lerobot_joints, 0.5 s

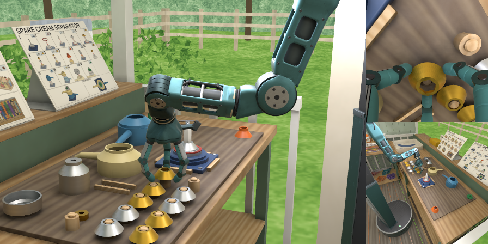R joints 13 12 86 -40 -96 -95, 421 -154 46, 0 0 -100, 23 97 0, 55, tips 0 -35 152, 32 18 153, -31 18 153. Torso joints 811. Base. Camera 546 991 491, -14 -96 -26, -99 15 0
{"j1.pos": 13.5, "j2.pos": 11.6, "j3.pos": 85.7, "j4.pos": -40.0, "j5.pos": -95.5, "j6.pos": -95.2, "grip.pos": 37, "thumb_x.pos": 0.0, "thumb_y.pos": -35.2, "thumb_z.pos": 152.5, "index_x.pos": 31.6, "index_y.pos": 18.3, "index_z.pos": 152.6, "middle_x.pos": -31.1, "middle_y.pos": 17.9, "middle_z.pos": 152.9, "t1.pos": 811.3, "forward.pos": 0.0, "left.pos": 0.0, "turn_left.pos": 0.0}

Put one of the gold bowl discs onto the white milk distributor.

{"j1.pos": 23.5, "j2.pos": 9.9, "j3.pos": 103.8, "j4.pos": -37.7, "j5.pos": -97.1, "j6.pos": -119.1, "grip.pos": 27, "thumb_x.pos": 0.0, "thumb_y.pos": -33.3, "thumb_z.pos": 151.9, "index_x.pos": 28.8, "index_y.pos": 17.4, "index_z.pos": 151.9, "middle_x.pos": -28.5, "middle_y.pos": 16.2, "middle_z.pos": 152.1, "t1.pos": 811.3, "forward.pos": 0.0, "left.pos": 0.0, "turn_left.pos": 0.0}
